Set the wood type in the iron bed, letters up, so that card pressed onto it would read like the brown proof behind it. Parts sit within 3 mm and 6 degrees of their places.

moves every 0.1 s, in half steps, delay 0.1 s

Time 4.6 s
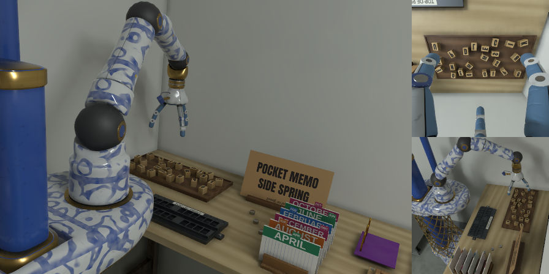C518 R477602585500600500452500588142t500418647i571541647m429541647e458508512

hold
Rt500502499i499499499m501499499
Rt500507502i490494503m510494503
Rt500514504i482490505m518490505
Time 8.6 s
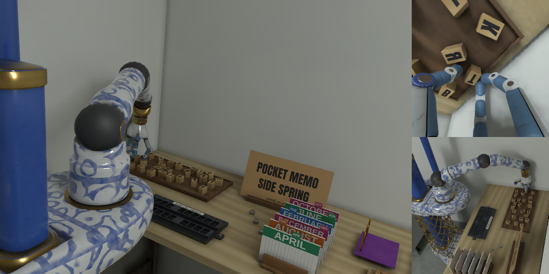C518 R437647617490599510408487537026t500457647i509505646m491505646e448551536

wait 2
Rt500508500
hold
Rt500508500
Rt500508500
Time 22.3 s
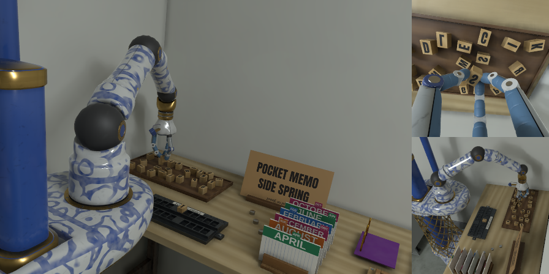C518 R469635594500600499440501580016t500471646i508504647m491503646e457528527

R544500387493486498500
R544500387493488498500
R544502387493488498500
R542502387494488500500
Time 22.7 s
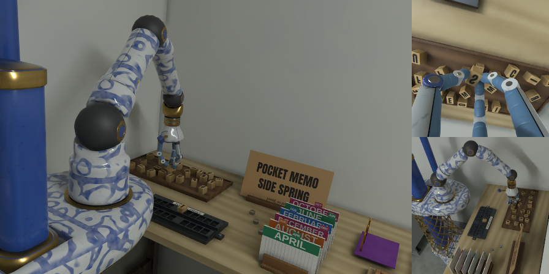C518 R478635571502600496433504574016t500471646i508504647m491503646e461514517

R543502389494488500500
R543500389493488498500
R543500389493486498500
R542500387493486498500
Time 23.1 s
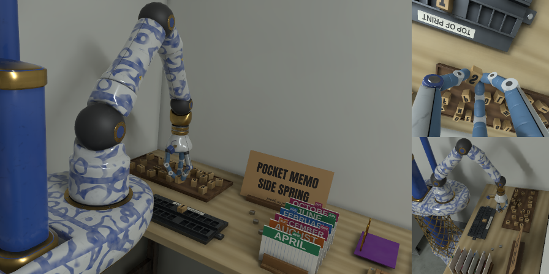C518 R487635547503600493426507567016t500471646i508504647m491503646e466506508

R544502387494488500500
R542502387494488500500
R543502389493488498500
R543500389493486498500
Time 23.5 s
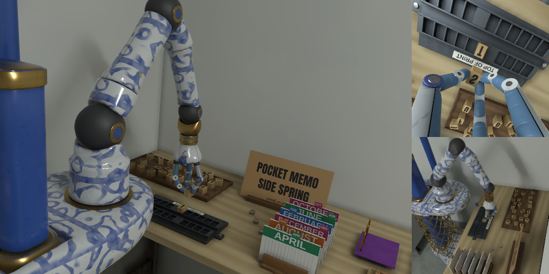C518 R496635524503599490420509560016t500471646i508504647m491503646e472501498

R543500389492488501500
R542504392494488500500
R538510399493488498500
R527518425496492500500
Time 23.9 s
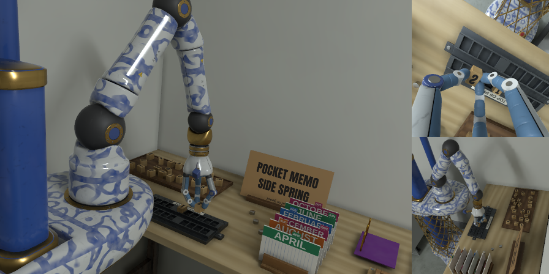C518 R505636500504599486415511552016t500471646i508504647m491503646e478498489

R517522455496496500500
R507516480
hold
hold
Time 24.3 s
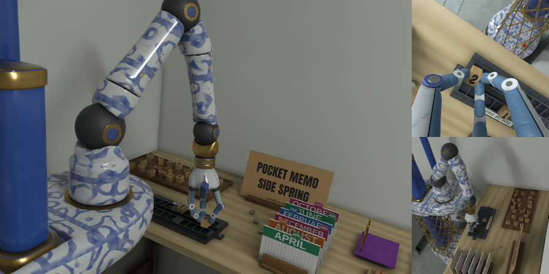C518 R509639489505599484413512548016t500471646i508504647m491503646e483500488

hold
R501510502
R501518502
R500520500
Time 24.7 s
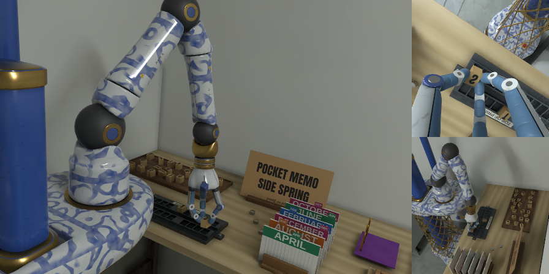C518 R509640489505599484413513548016t500471646i508504647m491503646e483501489

R500516500503500501500
R500512500
R501506502
R498504505
